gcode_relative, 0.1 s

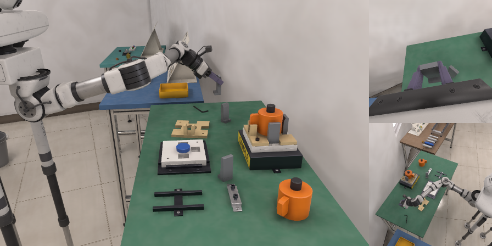R 867 408 168, 75 15 -64, 20 -98 0, 35. Base. Camera 865 -930 559, -11 91 -41, 99 10 -4

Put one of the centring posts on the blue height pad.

G91 G1 X-5.2 Y-22.3 Z2.5 A0.0 B0.0 C0.0 S25.7
